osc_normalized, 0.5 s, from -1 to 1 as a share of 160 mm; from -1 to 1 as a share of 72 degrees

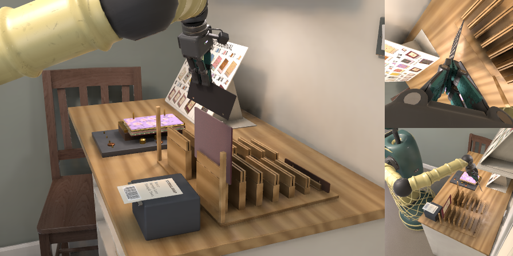R 744 185 210, 19 34 -92, -63 -67 -38, 1. Base. Camera 505 -993 463, 17 93 -31, 98 -18 0

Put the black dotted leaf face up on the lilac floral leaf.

[-0.454, 0.187, -0.082, 0.234, -0.157, 0.225, 1.00, 0.000, 0.000, 0.000]
